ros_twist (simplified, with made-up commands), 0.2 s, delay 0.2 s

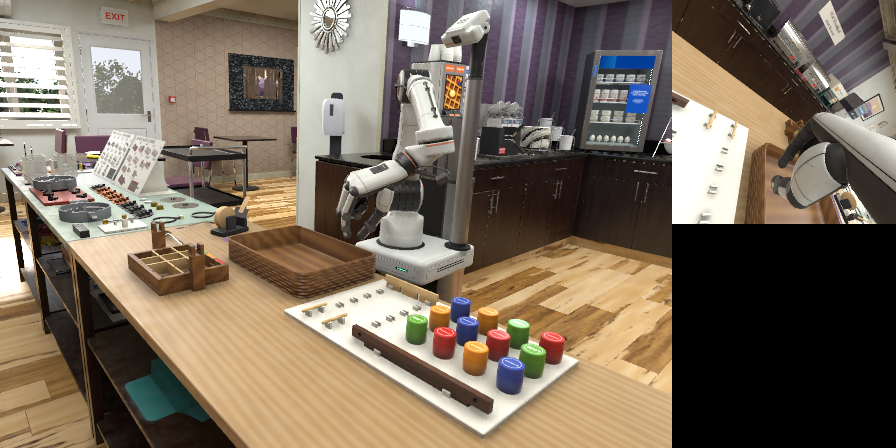R 513 200 946, 6 -29 -96, 88 -43 19, 4, tips 21 48 176, 22 86 178, 9 62 106, -14 57 94, -30 56 85. Base. Camera 1314 938 1248, -68 -69 -25, -72 70 3

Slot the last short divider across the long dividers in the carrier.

twist: {linear: {x: -0.134, y: 0.196, z: -0.109}, angular: {x: -0.16, y: 0.18, z: 0.49}}
gripper: {position: 0.005}
thumb: {thumb_x: 0.000, thumb_y: 0.000, thumb_z: 0.000}
index: {index_x: 0.000, index_y: 0.000, index_z: 0.000}
middle: {middle_x: 0.000, middle_y: 0.000, middle_z: 0.000}
ring: {ring_x: 0.000, ring_y: 0.000, ring_z: 0.000}
little: {little_x: 0.000, little_y: 0.000, little_z: 0.000}
cmd_vel: {linear: {x: 0.000, y: 0.000}, angular: {z: 0.00}}
